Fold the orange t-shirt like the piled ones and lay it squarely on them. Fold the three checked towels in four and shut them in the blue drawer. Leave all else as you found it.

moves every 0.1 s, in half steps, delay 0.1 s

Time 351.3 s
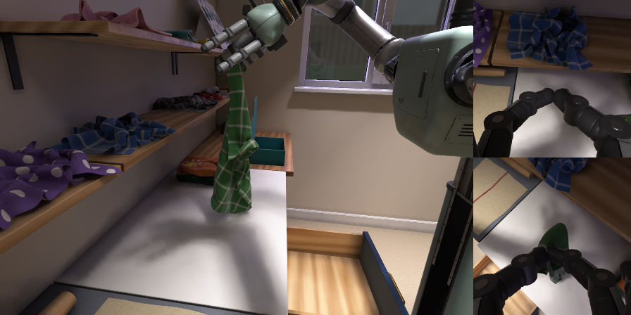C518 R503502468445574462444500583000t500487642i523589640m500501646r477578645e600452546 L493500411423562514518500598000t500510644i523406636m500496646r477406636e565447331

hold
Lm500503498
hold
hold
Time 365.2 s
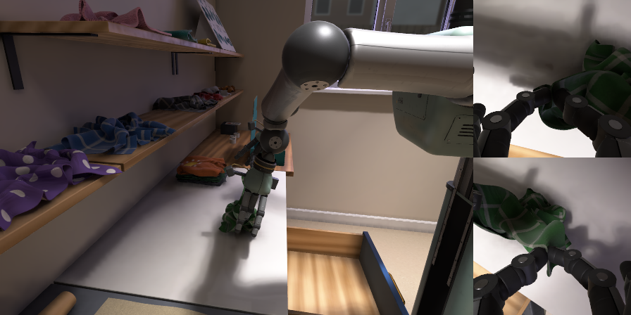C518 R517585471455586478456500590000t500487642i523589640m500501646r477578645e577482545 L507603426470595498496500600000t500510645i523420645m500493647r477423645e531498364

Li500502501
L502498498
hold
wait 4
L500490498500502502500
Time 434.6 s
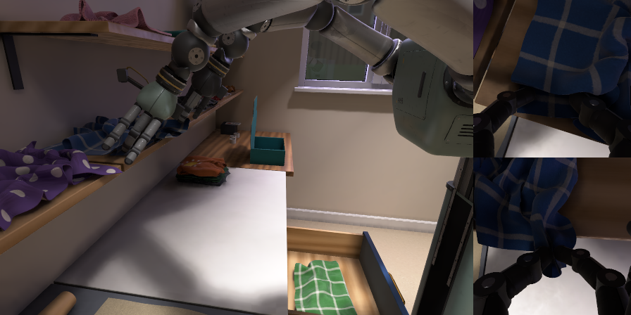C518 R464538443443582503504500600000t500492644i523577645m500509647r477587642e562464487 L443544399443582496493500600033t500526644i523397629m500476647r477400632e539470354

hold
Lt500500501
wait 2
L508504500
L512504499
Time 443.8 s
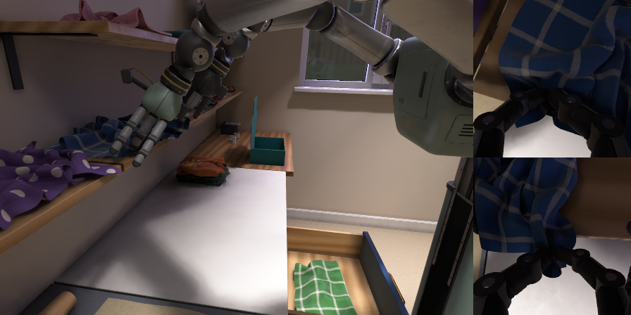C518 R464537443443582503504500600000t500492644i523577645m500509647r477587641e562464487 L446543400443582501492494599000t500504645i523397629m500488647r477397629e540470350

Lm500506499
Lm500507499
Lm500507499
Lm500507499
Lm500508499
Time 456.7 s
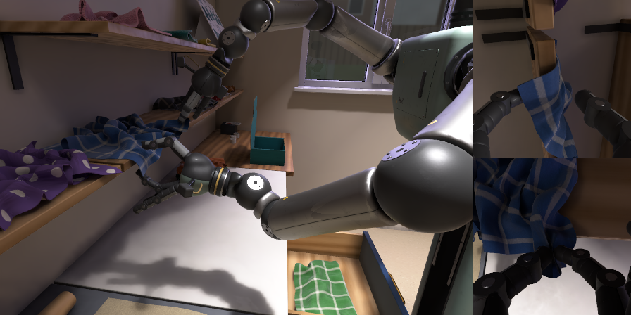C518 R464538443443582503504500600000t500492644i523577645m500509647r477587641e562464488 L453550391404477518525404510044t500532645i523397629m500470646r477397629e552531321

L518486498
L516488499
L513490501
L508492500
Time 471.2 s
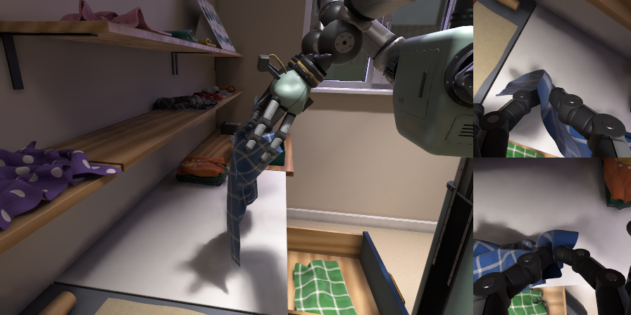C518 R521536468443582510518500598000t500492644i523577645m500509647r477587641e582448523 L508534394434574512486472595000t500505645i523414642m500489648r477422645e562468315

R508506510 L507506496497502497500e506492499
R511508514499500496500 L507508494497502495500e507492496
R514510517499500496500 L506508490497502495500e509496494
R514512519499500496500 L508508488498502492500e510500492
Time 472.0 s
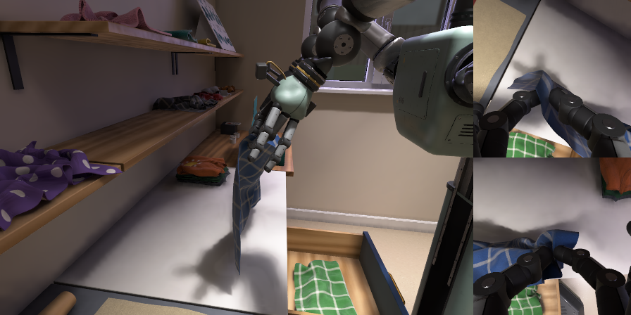C518 R525540473448585510518500598000t500492644i523577645m500509647r477587641e584450529 L510539390441580511486476596000t500505645i523414642m500489648r477422645e565466313

R512510518499500496500 L508510490497502495500
R511508514 L508510490497502495500
R510506510500500498500 L507506492
R508504508 L505504495499500496500
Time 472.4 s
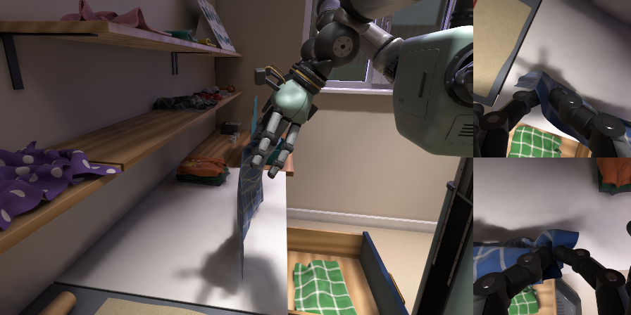C518 R527543477450586509518500598000t500492644i523577645m500509647r477587641e586452533 L511541388445583510486479597000t500505645i523414642m500489648r477422645e566468312

hold
hold
hold
hold
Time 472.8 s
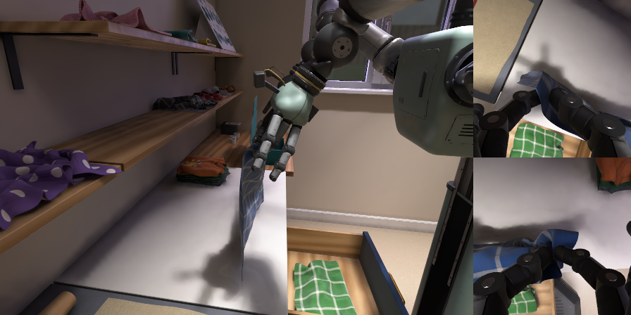C518 R528544478450586509518500598000t500492644i523577645m500509647r477587641e586453534 L511542387447584510486480597000t500505645i523414642m500489648r477422645e566468311

hold
hold
hold
hold
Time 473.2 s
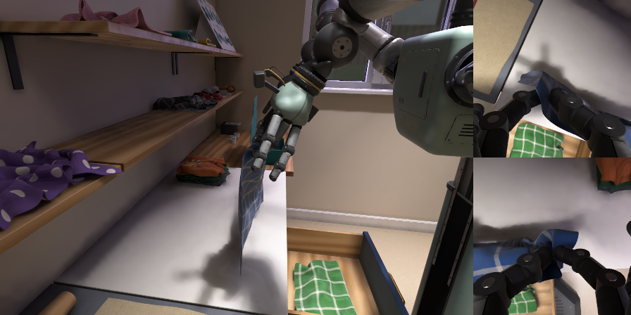C518 R528544478451586509518500598000t500492644i523577645m500509647r477587641e586453534 L511542387447584510486480597000t500505645i523414642m500489648r477422645e566468311

hold
hold
hold
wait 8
R503502503 L502502502
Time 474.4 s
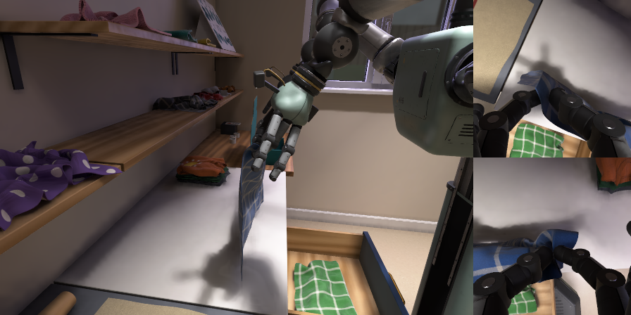C518 R528544478451586509518500598000t500492644i523577645m500509647r477587641e586453534 L511542387447584510486480597000t500505645i523414642m500489648r477422645e566468311

R503508503 L502506500
R501514504 L500512500
R499518504 L498518500
R495522505 L494522501
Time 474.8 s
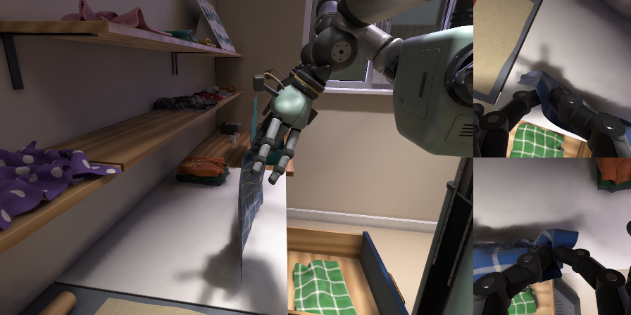C518 R528546478451586509518500598000t500492644i523577645m500509647r477587641e585454534 L511544387447584510486480597000t500505645i523414642m500489648r477422645e566469311

R491524504500500500500 L490524502
R487526505e485514495 L486526503
R483528506 L482528504
R477526505 L477528505
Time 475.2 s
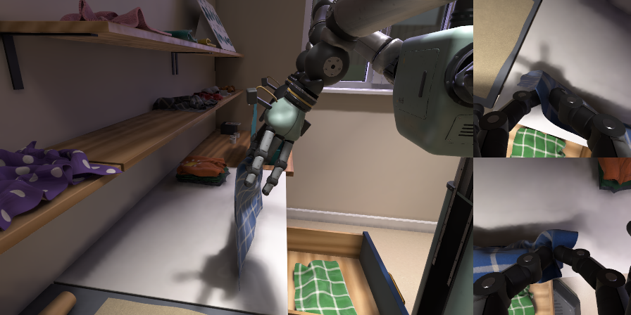C518 R525552479451587509518500598000t500492644i523577645m500509647r477587641e582457534 L508550387447584510486480597000t500505645i523414642m500489648r477422645e563471312

R471530506 L473528506
R465530508 L467528507
R465530510 L465530508e478508521
R465530508 L465530508
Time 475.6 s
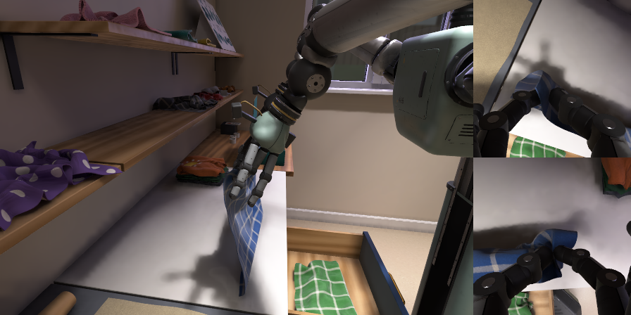C518 R518559480451587509518500598000t500492644i523577645m500509647r477587641e578462534 L500557389447584510486480597000t500505645i523414642m500489648r477422645e559475314

R467528507 L467530507
R469530507500500498500 L469530507498500500500
R469530507 L471528506
R469530507500500498500 L469530509500500498500
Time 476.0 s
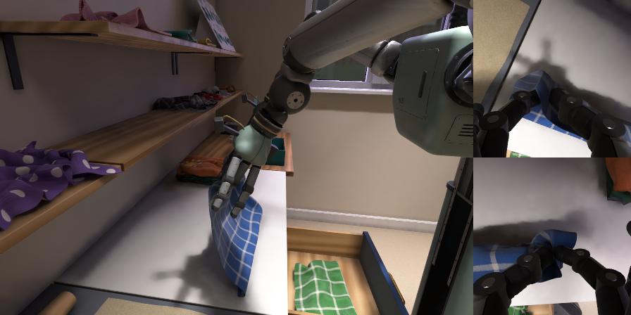C518 R510566482452587509518499598000t500492644i523577645m500509647r477587641e574467533 L493564390447584509486481597000t500505645i523414642m500489648r477422645e554477318

R469530507498500498500 L469530507499500496500
R469530507497500497500 L471530506499500496500
R469530509499500496500e483520487 L471530506
R469530509 L469532507500500498500
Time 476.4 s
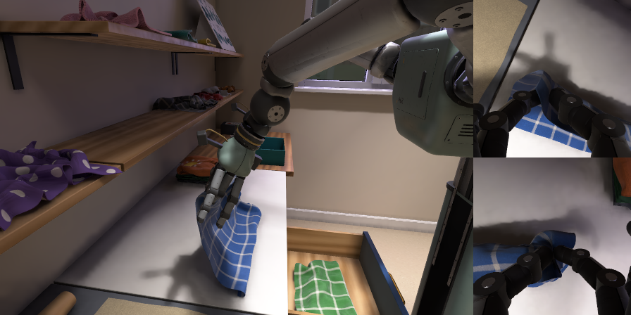C518 R502573483454588509518500598000t500492644i523577645m500509647r477587641e571473532 L485571391449586509485481597000t500505645i523414642m500489648r477422645e550480322

R470530504500500498500 L469530507499500496500
R471532506499500496500 L469530507499500496500
R469532509499500496500 L469530509499500496500
R471528506 L473530506
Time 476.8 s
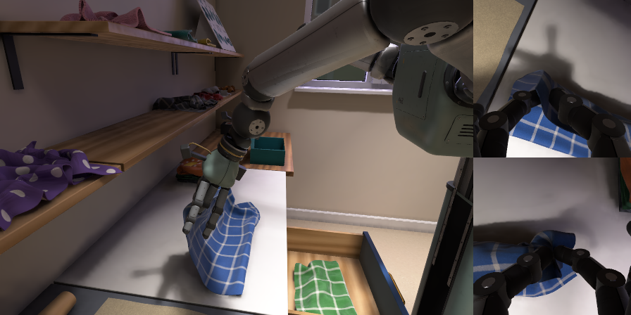C518 R495580485457590509518499598000t500492644i523577645m500509647r477587641e567477529 L478578393452587508485482597000t500505645i523414642m500489648r477422645e546483327

R475524506498500498500 L475526508500500498500e483528518
R482520504 L482520504e487528513
R488512503500500498500 L488512503
R497506503 L495504503500500500500
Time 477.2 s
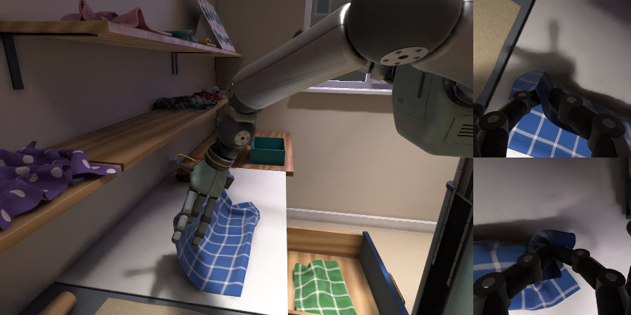C518 R490586486458590508518500598000t500492644i523577645m500509647r477587641e564482527 L472584394453588508484483597000t500505645i523414642m500489648r477422645e542488330

R500500502
hold
hold
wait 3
R502498500
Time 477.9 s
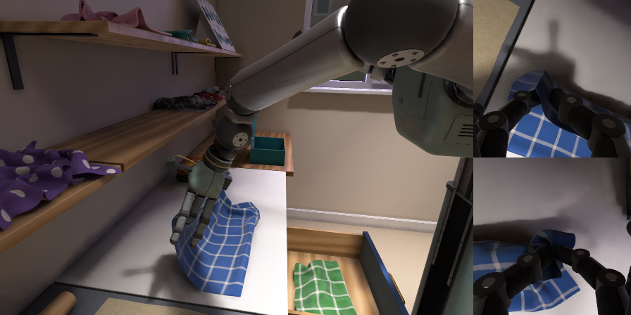C518 R489586486459591508518500598000t500492644i523577645m500509647r477587641e564483526 L472585394454588508484483597000t500505645i523414642m500489648r477422645e542489331

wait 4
R500496502500500502500 L500496500500500502500
R498496502501500504500 L498492500501500504500
R497494503501500506500 L495488503501500506500
R494492501502500508500 L491486504502500508500
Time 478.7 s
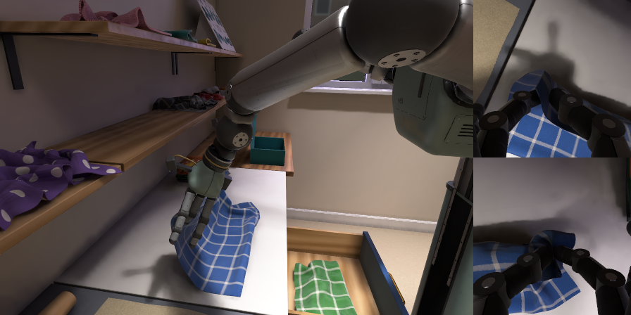C518 R488586486457590508518500598000t500492644i523577645m500509647r477587641e564483526 L471584394452588508484482597000t500505645i523414642m500489648r477422645e542489331

R492492502500500510500 L489486505502500510500
R492492502501500512500 L489484505502500510500
R495494503502500510500 L488486503500500510500
R495494503502500510500 L490486502500500510500
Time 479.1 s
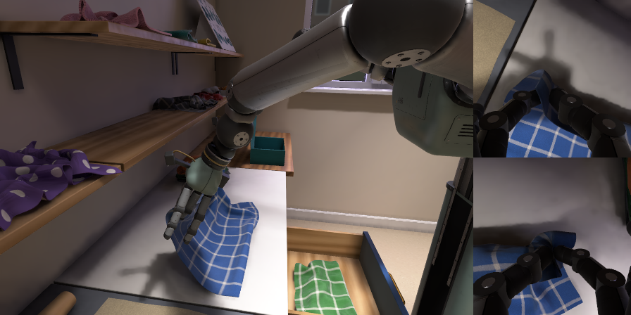C518 R486585486451587509518500598000t500492644i523577645m500509647r477587641e564483527 L468581394447584510485480597000t500505645i523414642m500489648r477422645e542489330

R495494503502500508500 L494490501502500508500
L497492503
R500496500500500502500 L498494502500500502500
hold
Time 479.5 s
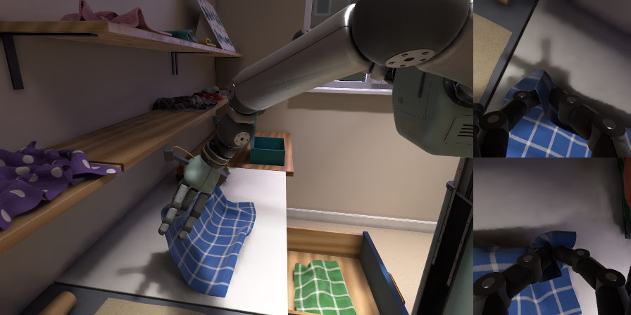C518 R485584487447584510518500598000t500492644i523577645m500509647r477587641e564483527 L466579395443581510486478597000t500505645i523414642m500489648r477422645e543489329

hold
R502498502
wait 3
R504504499 L504506499500502500500
R503512497500500498500 L503514497498502498500
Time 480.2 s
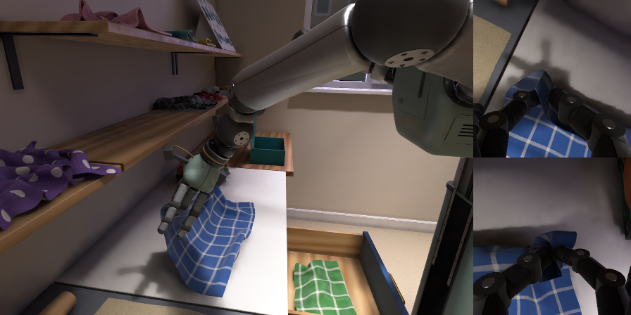C518 R484584487447584510518500598000t500492644i523577645m500509647r477587641e564483527 L466579395442581510487478597000t500505645i523414642m500489648r477422645e543489329

R505520493 L507522494497502497500
R505526493499500496500 L509528494497504497500
R511530494499500494500 L512532491495504497500
R515530493 L516532490495504497500
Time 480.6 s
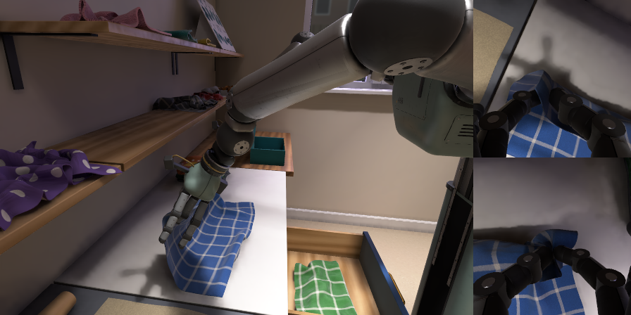C518 R485589485449586510518500598000t500492644i523577645m500509647r477587641e563485526 L467585394444583510489481597000t500505645i523414642m500489648r477422645e542491329

R519526492499500496500 L523530493497504497500
R526528490 L529530492497504497500
R529526492499500496500 L533528491497504497500
R531526493499500496500 L535528490497504495500
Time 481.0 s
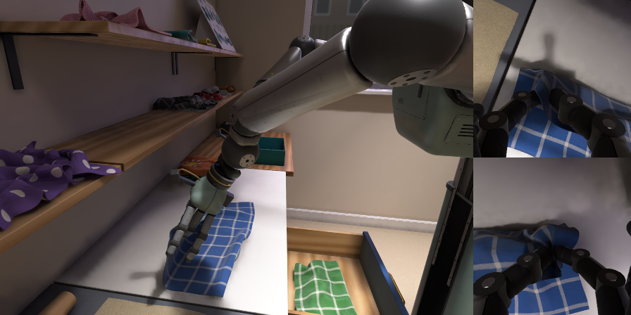C518 R490596483452587509518499598000t500492644i523577645m500509647r477587641e562489525 L472592392447584509491483598000t500505645i523414642m500489648r477422645e543494328

R529526494499500496500 L533528491497504497500e503530487
R529530494499500496500 L531528491497504497500
R527530492499500496500 L530530489495504497500
R527528492499500496500 L529528492495506497500
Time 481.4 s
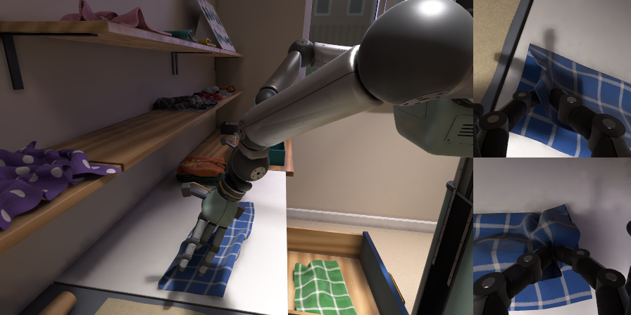C518 R496602481454589509518499598000t500492644i523577645m500509647r477587641e561492525 L478599389450586509493486599000t500505645i523414642m500489648r477422645e544498325

R527528494499500496500e502534510 L529528494495506497500
R527528494499500496500 L531528493497506497500
R527530494497500497500 L531528493497506497500
R527528492499500496500 L529528494495506497500e501522496
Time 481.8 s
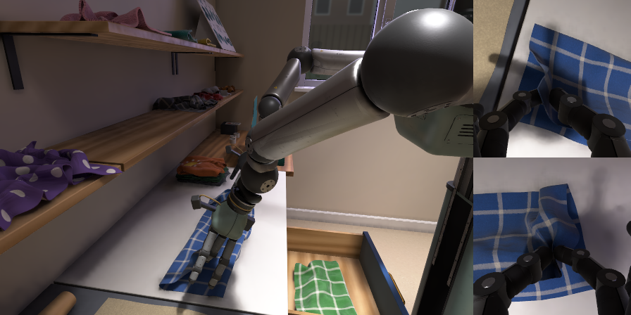C518 R501609480457590508518500598000t500492644i523577645m500509647r477587641e561498526 L485606388452588509498489599000t500505645i523414642m500489648r477422645e545501324

R529528494499500496500 L529528494495506497500e504530491
R529528494499500496500 L531530493497504497500e505526493
R530528496499500496500 L531528493497504497500e501516496
R528524496499500496500 L532526495495506495500e500516498
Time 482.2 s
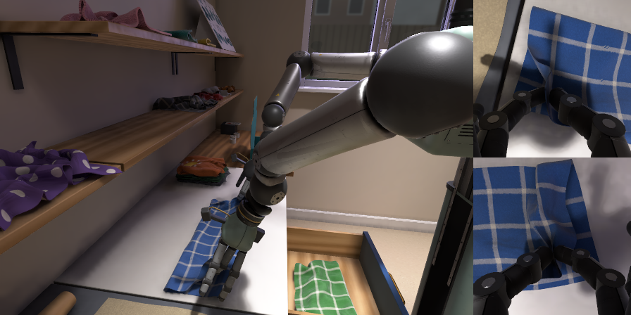C518 R507615478460591508518500598000t500492644i523577645m500509647r477587641e561502526 L491613386455589508501491600000t500505645i523414642m500489648r477422645e546506322

R526524496499500496500 L530524496495506497500e500514500
R526524496499500496500 L528522496497504497500e498508500
R520518498 L521516495
R514510499500500498500 L516510499498502498500
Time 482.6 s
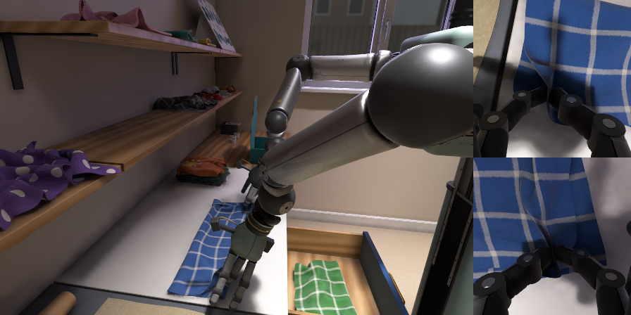C518 R512621477463592507518500598000t500492644i523577645m500509647r477587641e560505525 L497618385458590508504494600000t500505645i523414642m500489648r477422645e547508321

R510504500
L504500501
hold
hold
hold
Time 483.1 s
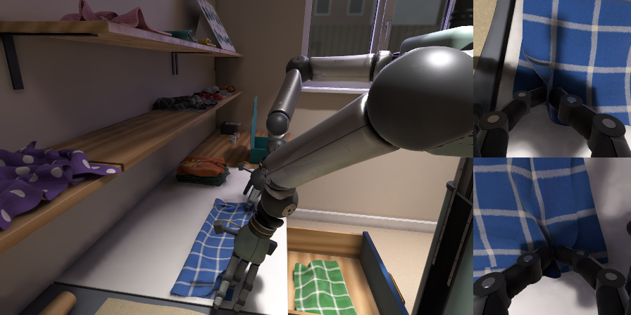C518 R514622477463593507518499598000t500492644i523577645m500509647r477587641e560506525 L498620385458591507505495600000t500505645i523414642m500489648r477422645e547509321

R504500501 L502498500
R506502501 L504500499
R511504502 L506500501
R513504501 L506500501
R515506501 L508500500
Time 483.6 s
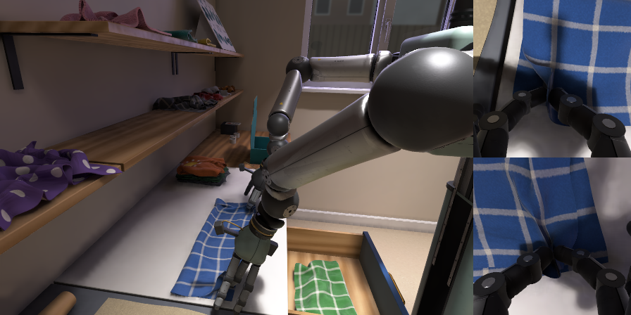C518 R515623477463593507518499598000t500492644i523577645m500509647r477587641e560506525 L499620385458591507505495600000t500505645i523414642m500489648r477422645e547509321

R515506501 L508502500
R512504499
R508502500 L504500499
R506500501
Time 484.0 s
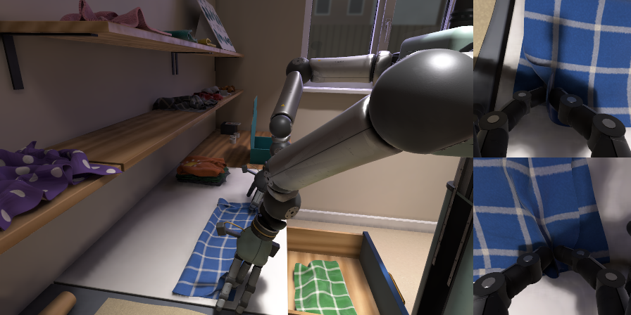C518 R517624477463593507518499598000t500492644i523577645m500509647r477587641e561507526 L500621384458591507505495600000t500505645i523414642m500489648r477422645e547510321

L504498501
hold
hold
R503500503t500514494 L500496500t500468477i500499499m500548462
R503500505t500505497i500507497m500486493r500504497 L500496498t500479486i500495497m500536475r500494497
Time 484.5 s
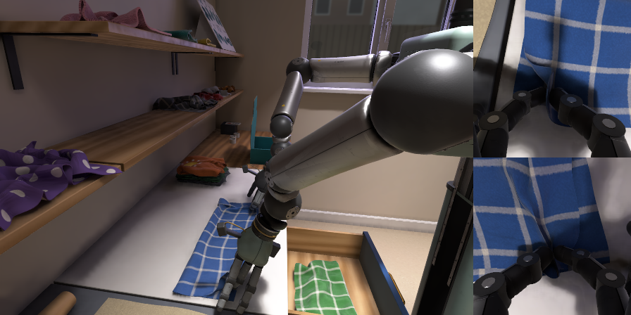C518 R518624477463593507518499598000t500492644i523577645m500509647r477587641e561507526 L500621384458591507505495600000t500505645i523414642m500489648r477422645e547510321

R503500505t500489500i500514493m500506498r500508494 L501496496t500504497i500492494m500508493r500486492
R502500508t500478501i500518489m500520500r500514489e506512511 L501496496t500522500i500491493m500486499r500481489
R502500508t500476501m500524501r500513490e510520518 L502496498t500525500i500492494m500481500r500483489
R504500507t500483501i500512491m500517501r500511491e509518514 L502494498t500522501i500490492m500480502r500489491
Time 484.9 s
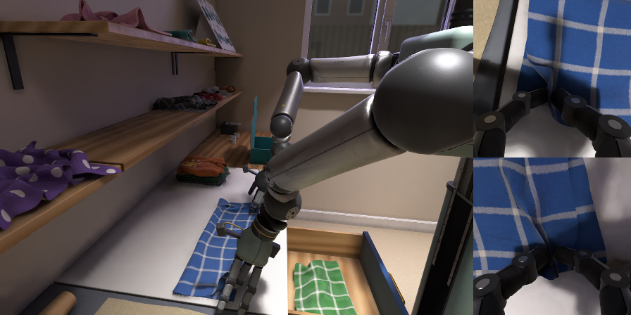C518 R518624478463593507518499598013t500484644i523590639m500514645r477590639e562508527 L500620383458591507505495600003t500511644i523407637m500490645r477409638e548509320

R503498505t500492500i500509493r500506495 Lt500510500m500491501r500494495
R503498505i500505496m500502500r500506495 L502496498e505510495
R501498506i500502498r500506494 L501496496e508514490
R502498508r500504496 L501496494e507510492
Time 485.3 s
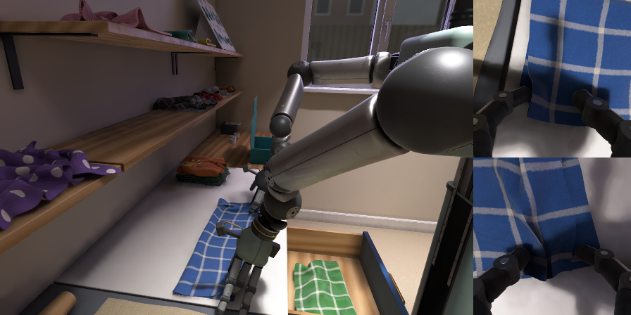C518 R518624479463593507518499598045t500468645i523602630m500530646r477599633e563510530 L499620383458591507505495600040t500530645i523398630m500472647r477399631e549510319

R504498507r500503497
R504498507r500502498 L502496498
R504498507 L502496498
R503498505 L502496498
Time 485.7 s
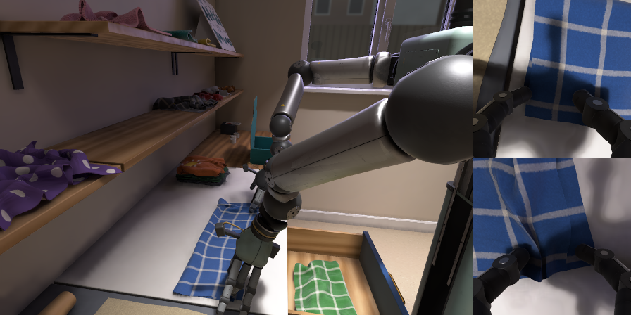C518 R518624481463593507518499598046t500468645i523602629m500531646r477600632e564510531 L499619382458591507505495600040t500530645i523398629m500472647r477397629e550511317

R503498505 L502496498
R504498507 L501496496
Rr500503498
R501500504 L502496498
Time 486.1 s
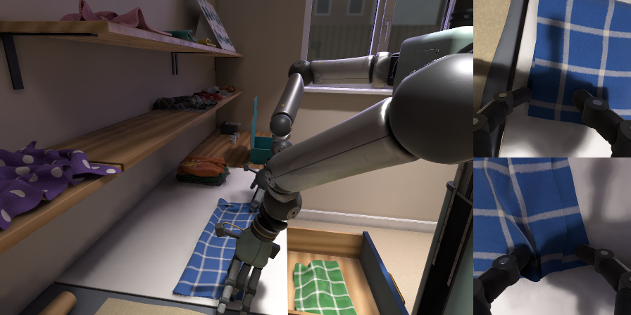C518 R519624482463593507518499598046t500468645i523602629m500531646r477599632e564510532 L499619381458591507505495600040t500530645i523398629m500472647r477397629e550511316

R501500504r500504497
hold
hold
hold
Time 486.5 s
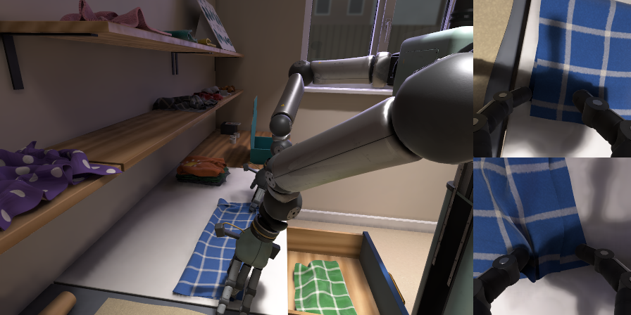C518 R519624482463593507518499598046t500468645i523602629m500531646r477602630e564510532 L499619380458591507505495600040t500530645i523398629m500472647r477397629e551511316

R502482502 L500486502
R502464502t500506499i500499501m500491498r500500499 L499472504
R502446502t500501500i500501500m500499500r500501499 L499458506500500498500
R504438501498502500500t500504499i500500501m500495499 L499454506
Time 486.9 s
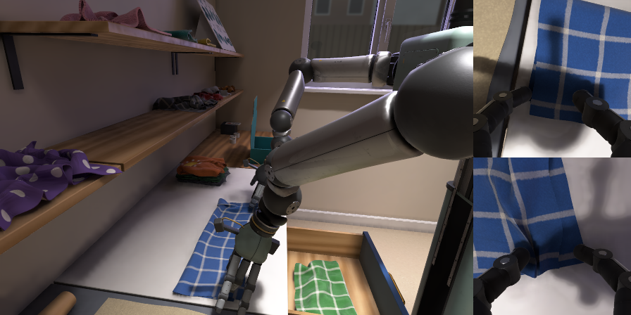C518 R519619482463593507518499598040t500470644i523602629m500527646r477600632e565507533 L499615381458591507505495600040t500530645i523398629m500472647r477397629e551509316

R502446502494510501500t500500501i500501500m500502501 L496458509500502498500
R502458502492518502500r500504496 L492464512499502496500
R502470500490524502500 L490470512499502496500
R500474500488530503500 L490474512499502496500
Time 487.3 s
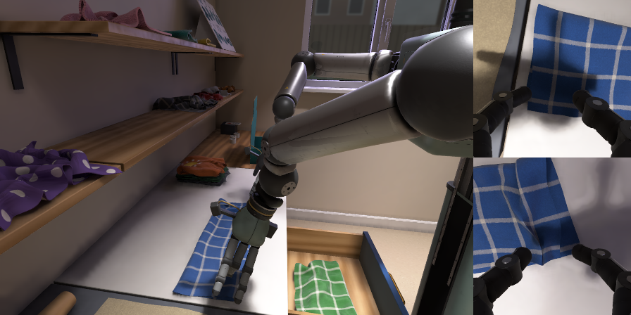C518 R519609482463593506527504596040t500470645i523603629m500528646r477600631e567501536 L497606383461592507506495600040t500530645i523398629m500472647r477397629e551505316

R502476500486532501500r500502498 L491476514499502496500
R502478500488532501500 L489478517497502497500
R502480500486534503500 L490480519497502495500
R502484500486534503500 L487482517
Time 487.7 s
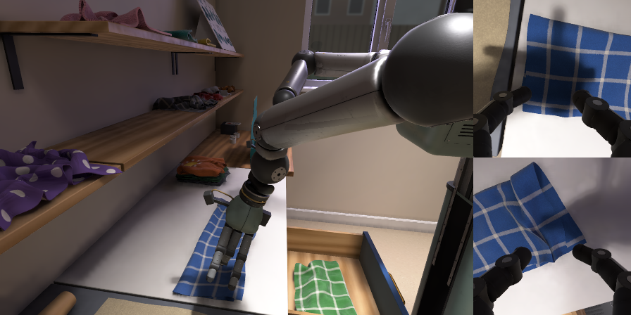C518 R519604482463593507549513586041t500470645i523603629m500528647r477599632e568500537 L495602386464593507508496600040t500530645i523398629m500472647r477397629e548503319

R502486498486532503500 L488484519499502496500
R502488498488532503500 L487488517499502496500
R502490498488534503500e497500495 L487490517497502497500
R502492498486534503500e498500498 L489492517497502497500e482490531
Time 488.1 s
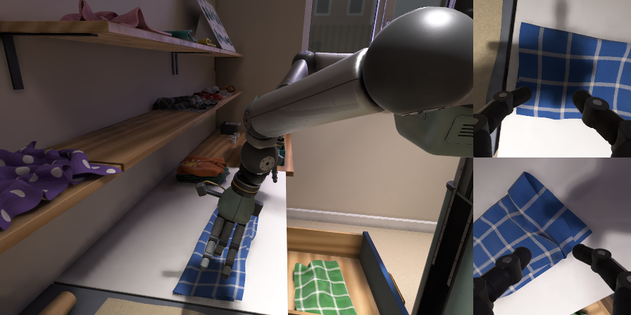C518 R519601482463593507569523569041t500470645i523603629m500528647r477599632e568501538 L492599389467594506508496600040t500530645i523398629m500472647r477397629e545501323

R502494498486532503500 L489492517499502496500
R502496498486532503500 L489494517499502496500
R502498498486532503500 L491498516497502497500
R501498496486532503500 L491498514497502497500
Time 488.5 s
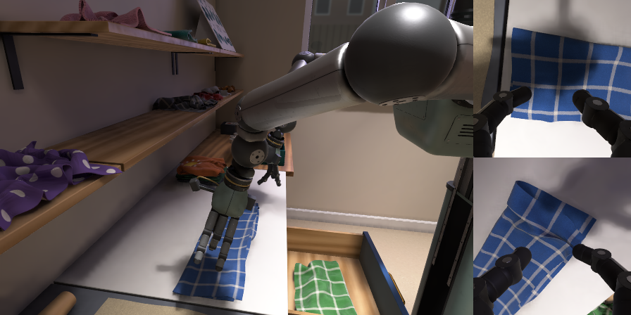C518 R518600481463593506583530547041t500470645i523603629m500528647r477599632e568501538 L489598393470595506510497599040t500530645i523398629m500472647r477397629e542499328

R501500496486532503500 L491498514499502496500
R501498494486532503500 L491498514499502496500
R503498493486532503500 L491498514499502494500
R503500493486532503500 L493498514499502494500
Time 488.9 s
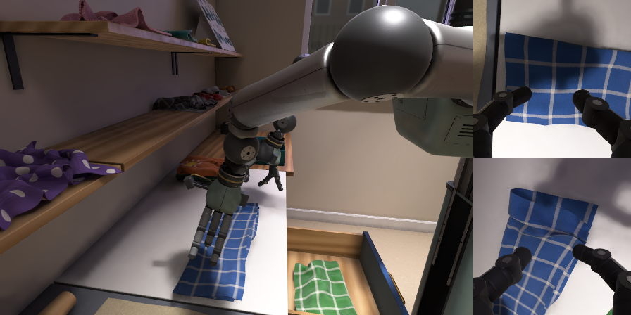C518 R518600480462592506591536521041t500470645i523603629m500528647r477599632e568504538 L486598396473596505511498599040t500530645i523398629m500472647r477397629e539499333

R500498492487532505500 L493498514499502496500
R500498492487534505500 L491498514499502496500
R502498489486532503500 L491498516499502496500
R500498490486532503500 L491498514497502497500
